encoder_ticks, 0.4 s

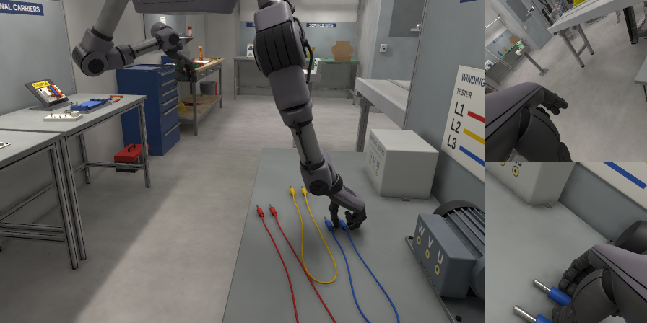R joints -47 28 65 -91 -16 166, 64 -497 866, 8 5 -100, 61 -79 1, 24, tips 15 27 125, 22 67 125, 5 66 126, -11 41 66, -27 38 59. L joints -25 28 138 13 -73 22, 347 330 1164, 0 0 -100, -100 0 0, 96, tips 15 12 123, 26 -105 124, 5 -106 125, -16 -106 122, -40 -102 103. Torso joints 740. Base. Camera -815 -721 1371, 79 51 -35, 55 -84 1
1513,2370,2787,1018,1865,3940,24,15,27,125,22,67,125,5,66,126,-11,41,66,-27,38,59,1762,2369,3619,2200,1212,2293,96,15,12,123,26,-105,124,5,-106,125,-16,-106,122,-40,-102,103,740,0,0,2048

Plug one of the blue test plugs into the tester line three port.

1515,2369,2784,1014,1866,3944,17,15,32,124,22,63,125,5,63,125,-11,41,66,-27,37,60,1762,2371,3619,2200,1213,2294,96,15,12,123,26,-105,124,5,-106,125,-16,-106,122,-40,-102,103,740,0,0,2048
